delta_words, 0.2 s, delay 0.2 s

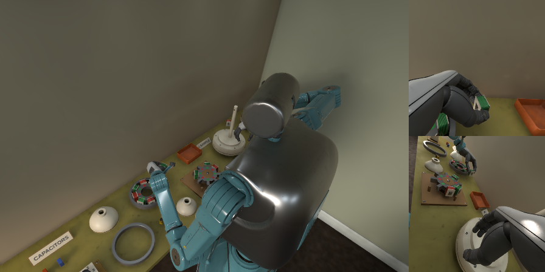R 287 840 961, 6 99 -10, -100 7 3, 40, tips 15 19 124, 21 74 126, 4 74 126. L -138 891 772, 37 64 67, 88 0 -48, 25, tips 16 -26 124, 21 -66 125, 4 -66 125. Base. Camera 1733, 5 65 75, 100 -8 0

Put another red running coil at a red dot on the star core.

R right 46 up 1 away 80 tipaway 6 ccw 3 tipright 3 open 1t500500500i500500500m500500500 L right 0 close 15t502477493i500514496m500508497
